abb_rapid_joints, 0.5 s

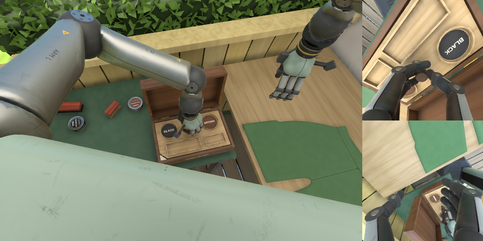R joints 109 38 -118 96 -73 14 -34, 556 -243 301, -1 0 -100, -100 -1 1, 78, tips 0 -49 145, 23 47 147, 0 47 147, -23 47 147. L joints 78 16 -113 102 -67 -21 59, 421 43 102, 7 0 -100, 43 90 3, 17, tips 0 16 144, 23 6 140, 0 -19 146, -23 -14 146. Torso joints 891. Base. Head 12 64. Camera 114 12 796, 43 9 -90, 21 -98 0
T_ROB_R: MoveAbsJ [109.0,37.7,-118.4,95.7,-72.6,13.5,-34.1], vmax, fine, tool0;
T_ROB_R: g_MoveTo 78.1;
T_ROB_R: Set_thumb [0.0,-48.7,144.7];
T_ROB_R: Set_index [23.0,46.7,146.9];
T_ROB_R: Set_middle [0.0,47.1,146.6];
T_ROB_R: Set_ring [-23.0,46.7,146.9];
T_ROB_L: MoveAbsJ [78.2,15.9,-112.5,102.1,-66.5,-20.7,59.4], vmax, fine, tool0;
T_ROB_L: g_MoveTo 17.1;
T_ROB_L: Set_thumb [0.0,16.2,144.0];
T_ROB_L: Set_index [23.0,6.5,140.0];
T_ROB_L: Set_middle [0.0,-18.6,146.4];
T_ROB_L: Set_ring [-23.0,-14.3,146.5];
Set_torso [890.7];
Set_base [0.0,0.0,0.0];
Set_head [11.9,63.9];

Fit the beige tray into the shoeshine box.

T_ROB_R: MoveAbsJ [109.0,37.6,-118.4,95.6,-72.5,13.5,-34.1], vmax, fine, tool0;
T_ROB_R: Set_thumb [0.0,-48.9,145.1];
T_ROB_R: Set_index [23.0,47.1,147.0];
T_ROB_R: Set_middle [0.0,47.5,146.5];
T_ROB_R: Set_ring [-23.0,46.9,147.0];
T_ROB_L: MoveAbsJ [77.2,15.7,-113.0,100.7,-65.4,-21.3,58.1], vmax, fine, tool0;
T_ROB_L: g_MoveTo 2.1;
T_ROB_L: Set_thumb [0.0,-3.8,135.2];
T_ROB_L: Set_index [23.0,6.7,139.7];
T_ROB_L: Set_middle [0.0,1.2,138.1];
T_ROB_L: Set_ring [-23.0,5.8,137.1];
Set_head [12.0,63.9];
